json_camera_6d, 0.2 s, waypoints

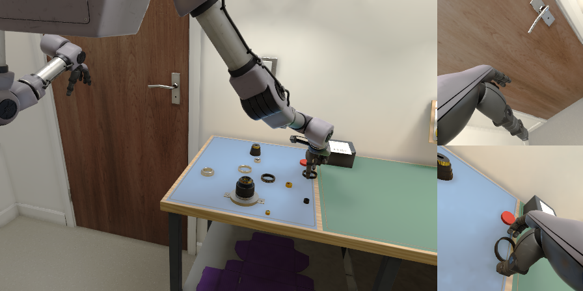R 344 94 1132, -5 91 40, 41 -35 84, 67, tips 15 6 124, 24 87 125, 5 88 126, -11 40 66, -27 38 59. L -558 -233 1194, -29 75 59, -24 54 -81, 96, tips 15 12 123, 26 -105 124, 5 -106 125, -16 -106 122, -40 -102 103. Base. Camera 544, 5 -91 -40
{"right": {"position": [0.344, 0.094, 1.132], "rotation": [-0.909, -0.206, 0.362, 0.414, -0.349, 0.841], "gripper": 0.067, "thumb": [0.015, 0.006, 0.124], "index": [0.024, 0.087, 0.125], "middle": [0.005, 0.088, 0.126], "ring": [-0.011, 0.040, 0.066], "little": [-0.027, 0.038, 0.059]}, "left": {"position": [-0.558, -0.233, 1.194], "rotation": [0.926, 0.376, -0.023, -0.239, 0.539, -0.808], "gripper": 0.096, "thumb": [0.015, 0.012, 0.123], "index": [0.026, -0.105, 0.124], "middle": [0.005, -0.106, 0.125], "ring": [-0.016, -0.106, 0.122], "little": [-0.040, -0.102, 0.103]}, "base": [0.000, 0.000, 0.000]}

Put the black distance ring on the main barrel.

{"right": {"position": [0.344, 0.099, 1.134], "rotation": [-0.909, -0.204, 0.363, 0.414, -0.349, 0.841], "gripper": 0.058, "thumb": [0.015, 0.011, 0.124], "index": [0.024, 0.082, 0.125], "middle": [0.005, 0.083, 0.126], "ring": [-0.011, 0.040, 0.066], "little": [-0.027, 0.038, 0.059]}, "left": {"position": [-0.558, -0.233, 1.194], "rotation": [0.926, 0.376, -0.024, -0.239, 0.539, -0.808], "gripper": 0.096, "thumb": [0.015, 0.012, 0.123], "index": [0.026, -0.105, 0.124], "middle": [0.005, -0.106, 0.125], "ring": [-0.016, -0.106, 0.122], "little": [-0.040, -0.102, 0.103]}, "base": [0.000, 0.000, 0.000]}
